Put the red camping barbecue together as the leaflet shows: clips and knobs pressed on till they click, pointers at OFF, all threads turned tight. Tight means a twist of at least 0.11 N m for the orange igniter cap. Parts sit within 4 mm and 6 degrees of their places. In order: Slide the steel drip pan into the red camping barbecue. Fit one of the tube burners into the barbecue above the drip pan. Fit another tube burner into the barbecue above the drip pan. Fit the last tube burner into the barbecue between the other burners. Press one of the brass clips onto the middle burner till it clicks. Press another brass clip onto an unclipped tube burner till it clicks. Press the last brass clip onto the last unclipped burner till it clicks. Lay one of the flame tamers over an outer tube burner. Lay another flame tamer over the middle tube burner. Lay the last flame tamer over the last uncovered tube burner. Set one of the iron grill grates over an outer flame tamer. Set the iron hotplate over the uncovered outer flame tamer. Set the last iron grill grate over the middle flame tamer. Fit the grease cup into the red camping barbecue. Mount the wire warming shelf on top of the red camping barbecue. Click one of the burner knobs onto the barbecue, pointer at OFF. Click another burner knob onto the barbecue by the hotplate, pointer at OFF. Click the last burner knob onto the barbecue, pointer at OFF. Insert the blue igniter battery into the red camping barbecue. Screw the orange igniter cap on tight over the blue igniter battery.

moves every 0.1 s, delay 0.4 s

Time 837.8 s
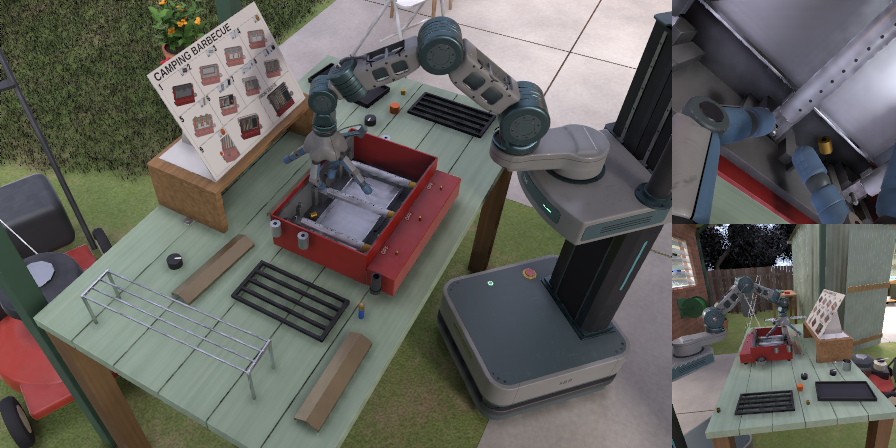C545 R490766553500600499449499414025t500478657i624500638m500522657r376500638e553668548

R491499484498499501500t500504498i497500502m500493497r505500504
R495500492t500507497i493500506m500489495r507500506
R499500498499500500500t500497502i501500499m500505503r498500498
hold
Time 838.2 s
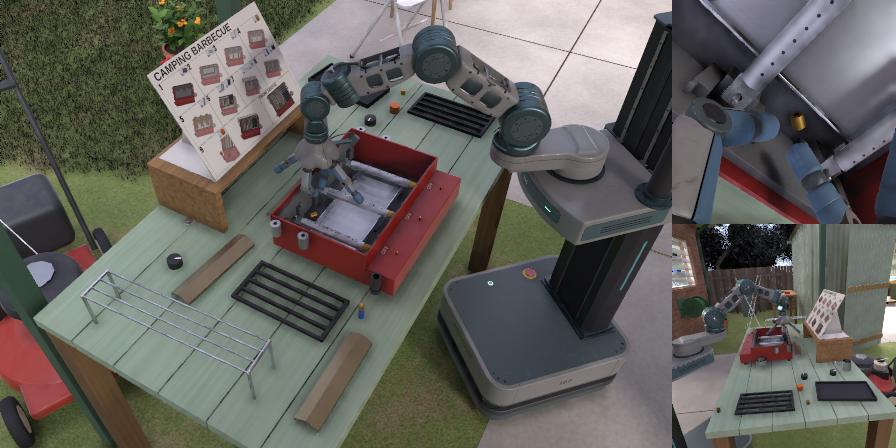C545 R483766541498600494451494413019t500480656i623500639m500518655r377500639e550672545

Rt500494503
Rm500505502
R500501501t500498500m500504500
R500509501t500498500m500503500
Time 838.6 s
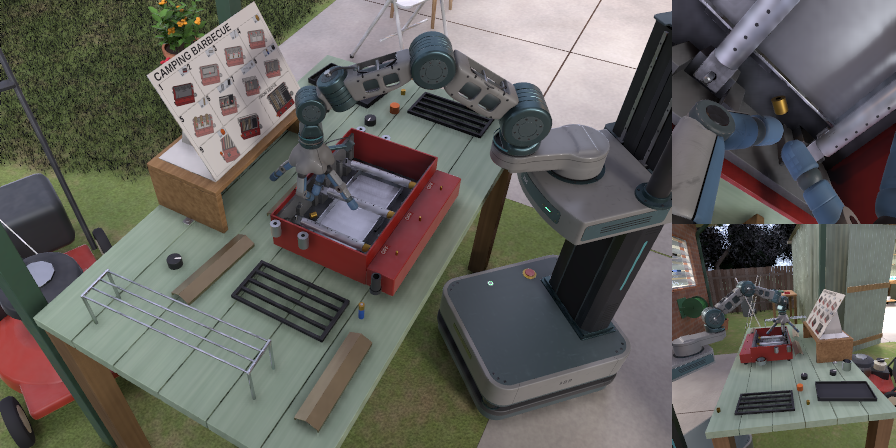C545 R482766538498600492451493413016t500481657i621500640m500516656r378500640e550673544

R500520501
R500527501
R500528501
R500522501
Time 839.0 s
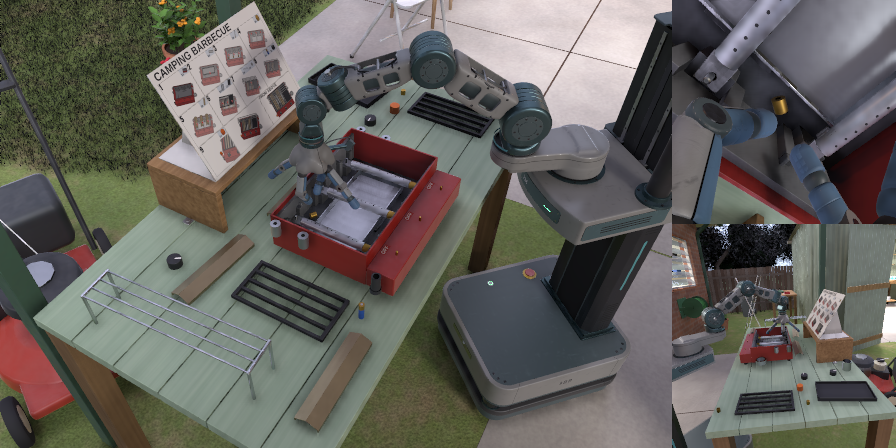C545 R482766539498600492451492413024t500478657i623500639m500522657r376500638e549674545

R500515500
R500511500
R500510500
R500506500
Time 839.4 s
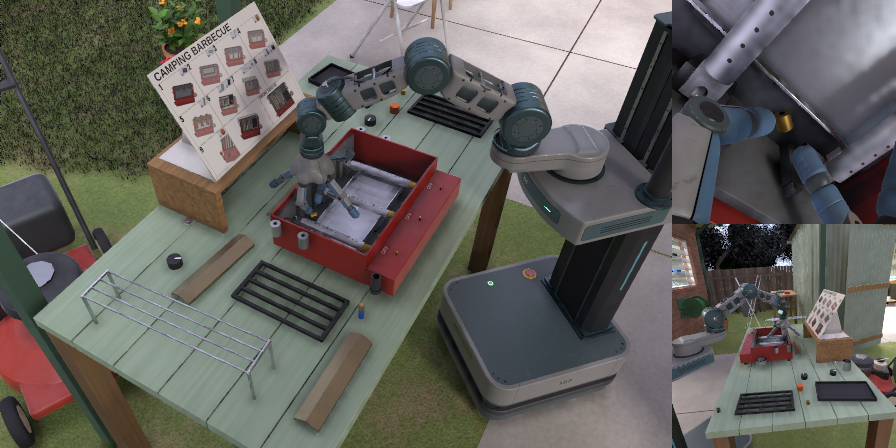C545 R482777539499600492451493413027t500477658i623500639m500523657r376500638e546679545

hold
R500504500500501500500t500498501
Rt500497501m500504502
Rm500505502
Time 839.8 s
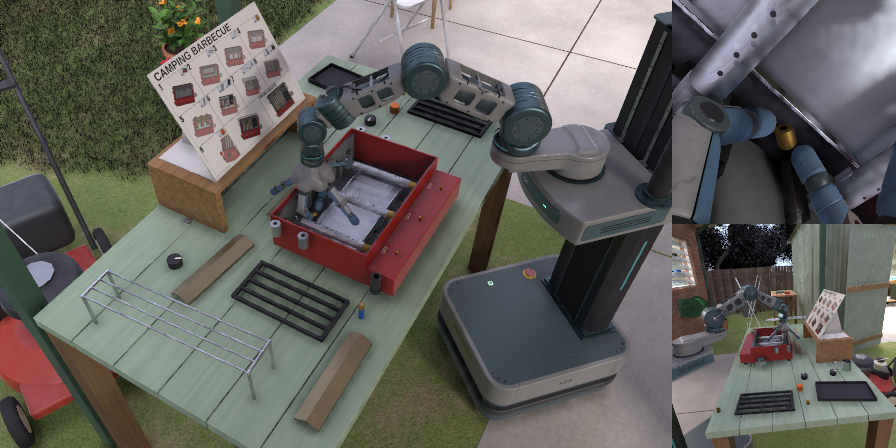C545 R482781539498600492451492413023t500479657i623500639m500521656r376500638e546681545

R500502501t500494501m500509502
R500498500t500493501m500510502
R499496499m500511503
R499498500t500493501m500511503
